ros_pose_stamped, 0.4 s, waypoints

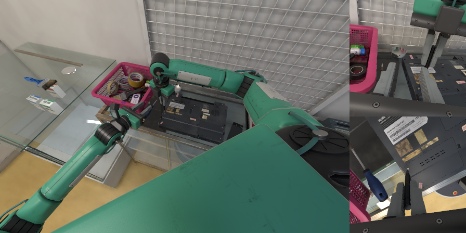R 548 -186 136, 0 0 -100, -91 -41 0, 9. L 552 -93 153, 49 -85 -17, -86 -50 0, 40. Camera 121 -34 643, 52 -26 -81, -45 -89 0
right_pose: {position: {x: 0.5482, y: -0.1859, z: 0.1363}, orientation: {x: 0.838, y: -0.545, z: 0.000, w: 0.000}}
right_gripper: {position: 0.0089}
left_pose: {position: {x: 0.5515, y: -0.0932, z: 0.1527}, orientation: {x: 0.663, y: -0.382, z: 0.558, w: 0.321}}
left_gripper: {position: 0.0396}

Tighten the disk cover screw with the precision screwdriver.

right_pose: {position: {x: 0.5485, y: -0.1867, z: 0.1362}, orientation: {x: 0.993, y: -0.122, z: -0.001, w: -0.003}}
right_gripper: {position: 0.0000}
left_pose: {position: {x: 0.5518, y: -0.0931, z: 0.1524}, orientation: {x: 0.663, y: -0.381, z: 0.559, w: 0.322}}
